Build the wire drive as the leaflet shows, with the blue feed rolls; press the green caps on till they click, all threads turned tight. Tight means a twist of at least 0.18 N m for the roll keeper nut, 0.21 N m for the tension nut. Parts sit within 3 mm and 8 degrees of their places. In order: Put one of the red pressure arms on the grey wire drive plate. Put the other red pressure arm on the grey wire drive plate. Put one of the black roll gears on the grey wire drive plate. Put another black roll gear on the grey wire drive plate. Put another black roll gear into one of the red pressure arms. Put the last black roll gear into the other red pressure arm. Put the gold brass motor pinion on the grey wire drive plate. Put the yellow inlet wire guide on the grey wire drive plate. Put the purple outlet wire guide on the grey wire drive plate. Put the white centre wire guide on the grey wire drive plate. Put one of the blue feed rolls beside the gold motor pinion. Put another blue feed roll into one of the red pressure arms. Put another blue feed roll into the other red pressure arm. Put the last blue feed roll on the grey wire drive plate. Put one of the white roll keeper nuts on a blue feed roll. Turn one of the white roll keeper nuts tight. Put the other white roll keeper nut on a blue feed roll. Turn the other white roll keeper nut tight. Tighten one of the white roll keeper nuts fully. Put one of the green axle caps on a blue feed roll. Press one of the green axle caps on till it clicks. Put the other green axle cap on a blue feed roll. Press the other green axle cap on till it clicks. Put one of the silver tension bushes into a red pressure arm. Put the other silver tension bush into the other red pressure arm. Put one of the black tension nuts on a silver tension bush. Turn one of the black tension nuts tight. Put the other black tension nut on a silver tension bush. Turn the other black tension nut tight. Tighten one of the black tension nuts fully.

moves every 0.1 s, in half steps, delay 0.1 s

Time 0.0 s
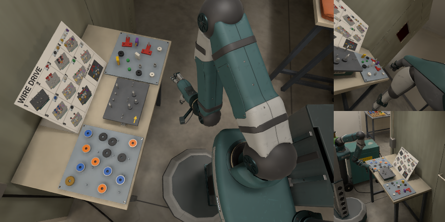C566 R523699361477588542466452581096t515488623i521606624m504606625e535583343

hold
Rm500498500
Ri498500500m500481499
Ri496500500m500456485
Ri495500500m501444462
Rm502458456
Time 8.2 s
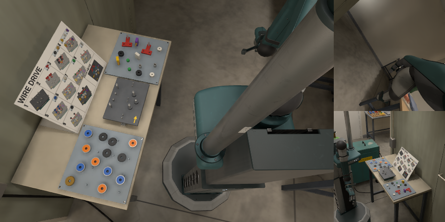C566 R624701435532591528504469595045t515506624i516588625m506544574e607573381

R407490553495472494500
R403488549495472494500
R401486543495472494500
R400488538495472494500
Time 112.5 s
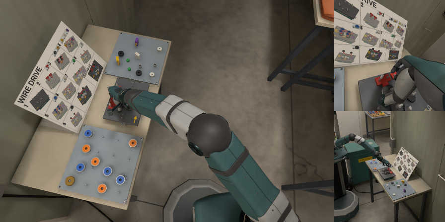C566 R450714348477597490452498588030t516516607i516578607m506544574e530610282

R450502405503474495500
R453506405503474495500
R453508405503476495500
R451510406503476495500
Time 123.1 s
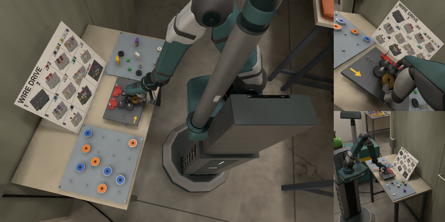C566 R475720357499600492403501525021t517522607i517570608m506545563e532584354

R501502502
R500506500
R500508500
R500510500
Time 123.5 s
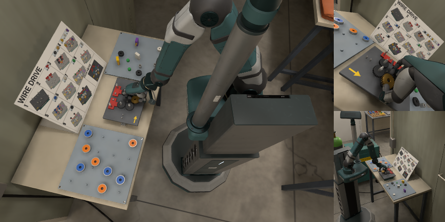C566 R474721358500600492403502526021t517522607i517570608m506545563e531584354

R500510500
R501510502
R500510500
R500510500
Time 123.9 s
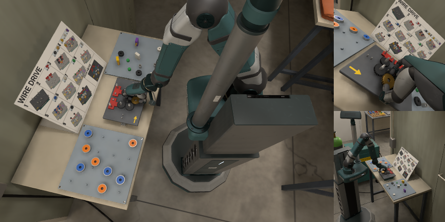C566 R475723358500600492403502526021t517522607i517570608m506545563e529586354

R500508500
R498508501
R498508501
hold
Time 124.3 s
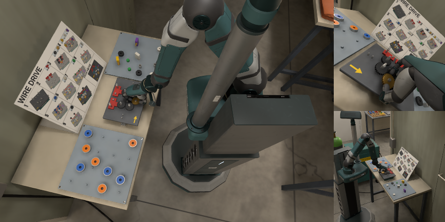C566 R475725358500600492403502526021t517522607i517570608m506545563e527587355

hold
R500500500
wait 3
Ri500496499
Rt500501500i500498500
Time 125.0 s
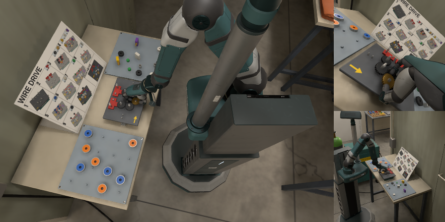C566 R475725358499600492403502526021t517522607i517570607m506545563e527588355

Rt500499500i500501500
Rt500497500i500503500
Rt499495500i499505500
Rt499497500m500499503
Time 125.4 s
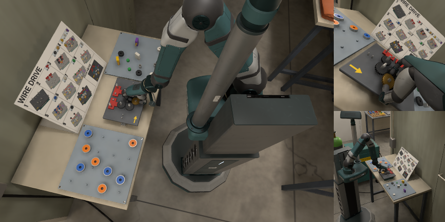C566 R475725358499600492403502526023t517520607i517572607m506545563e527588355

Rm500498506
Ri500501500m500498508
Ri500501500m500499507
Rm500500505
